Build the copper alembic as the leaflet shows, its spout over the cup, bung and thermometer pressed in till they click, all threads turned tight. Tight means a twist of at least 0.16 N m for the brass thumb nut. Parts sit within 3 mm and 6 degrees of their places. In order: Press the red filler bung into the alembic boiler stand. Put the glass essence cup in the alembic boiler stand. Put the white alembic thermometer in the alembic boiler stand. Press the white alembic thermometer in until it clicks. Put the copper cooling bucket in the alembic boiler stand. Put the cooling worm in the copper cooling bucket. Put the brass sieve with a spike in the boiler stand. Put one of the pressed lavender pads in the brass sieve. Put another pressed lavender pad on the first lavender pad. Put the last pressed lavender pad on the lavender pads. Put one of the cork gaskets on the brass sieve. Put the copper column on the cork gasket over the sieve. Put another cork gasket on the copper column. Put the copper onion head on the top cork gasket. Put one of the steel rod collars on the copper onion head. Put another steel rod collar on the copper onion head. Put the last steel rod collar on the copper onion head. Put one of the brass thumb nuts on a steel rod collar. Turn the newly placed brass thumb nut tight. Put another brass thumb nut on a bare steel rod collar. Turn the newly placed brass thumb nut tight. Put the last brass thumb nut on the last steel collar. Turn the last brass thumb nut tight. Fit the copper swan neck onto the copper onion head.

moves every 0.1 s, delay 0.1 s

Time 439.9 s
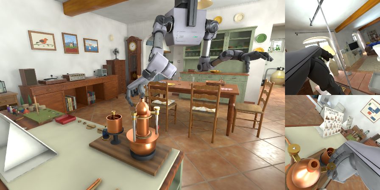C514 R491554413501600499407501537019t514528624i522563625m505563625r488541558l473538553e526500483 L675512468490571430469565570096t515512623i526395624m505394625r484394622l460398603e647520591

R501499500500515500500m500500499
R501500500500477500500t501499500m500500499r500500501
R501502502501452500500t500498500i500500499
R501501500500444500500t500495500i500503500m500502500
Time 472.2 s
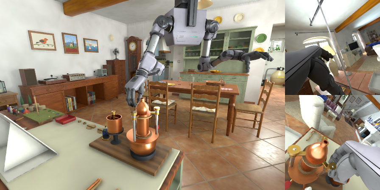C514 R492554413500600500433500425017t510530623i522561625m505564625r488543556l472540551e506513514 L675512468490571430469565570096t515512623i526395624m505394625r484394622l460398603e647520591

R497500502t499500500i500501500m500501500
R497500502t501500500
Rt501500499m500501499
Rt501498499i500501499m500502499
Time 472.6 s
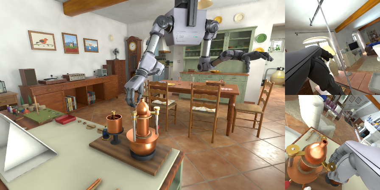C514 R491554413500600500433500426022t510528624i522565625m505566625r488543556l472540551e506513514 L675512468490571430469565570096t515512623i526395624m505394625r484394622l460398603e647520591

Rt501493500i500505500m500506500r500499502l500499502
Rt503494501i501507500m500504500r500499505l501498505
R500493500t504497501r500499505l501498507
R500481500t503501501i500501500r500499506
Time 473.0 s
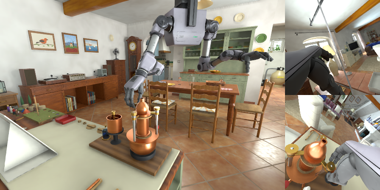C514 R491554413500600500433500426033t512522624i523570625m505570625r488542559l473538554e506513514 L675512468490571430469565570096t515512623i526395624m505394625r484394622l460398603e647520591

R499473504502494500500t502502500r500499505l500500504
R499473512506484498500i500501500r500499504
R498480519509477498500t501501500i500501500
R498487522510474497500t501505500i500499500m500498500
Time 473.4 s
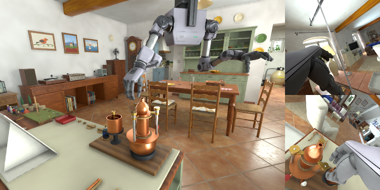C514 R491543418500600507448506415032t514524624i523572625m505570625r489540565l473538559e495509516 L675512468490571430469565570096t515512623i526395624m505394625r484394622l460398603e648520591

R499494522511474497500t501501500i500499500m500499500r500500501
R499496521511474497500t500502500m500499500
R498497520510474497500t501506499i500497500m500496499r500500499l500500499
R498498520510474497500t500500501i500499500m500499500r500499500l500500501
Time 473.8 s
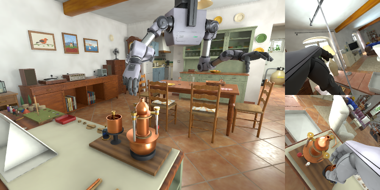C514 R490541426499598520478519404028t515526624i523570625m505569625r489540566l473538559e483502520 L675512468490571430469565570096t515512623i526395624m505394625r484394622l460398603e648520591

R499499521510474497500t500499500r500499500l500500501
R499499522511474496500i500499500r500500501
R498498523511474497500
R498497524510475497500t500499500
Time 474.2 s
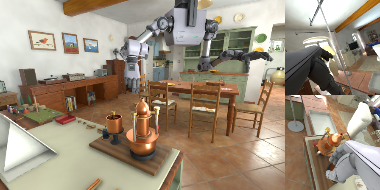C514 R489540437491594534519535408026t515527624i522568625m505568625r489540566l473538560e468487522 L675512468490571430469565570096t515512623i526395624m505394625r484394622l460398603e648520591

R499497524509478497500
R499497523507483497500
R500498516505489498500
hold
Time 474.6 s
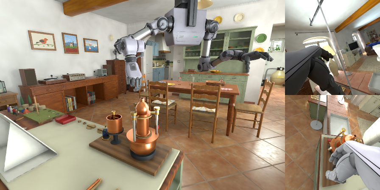C514 R489539446484590540543543420027t515526624i522568625m505568625r489540566l473538560e461476523 L675512468490571430469565570096t515512623i526395624m505394625r484394622l460398603e648520591

R500500501
R499499499500500500500
hold
B501498501
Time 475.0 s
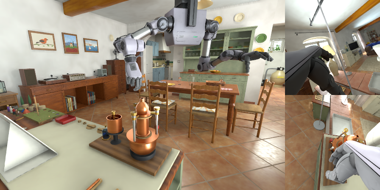C514 R489538446484590541544543421027t515526624i522568625m505568625r489540566l473538560e461476523 L675512468490571430469565570096t515512623i526395624m505394625r484394622l460398603e647520591

B502493504
B504485508
B507477512
B510470515
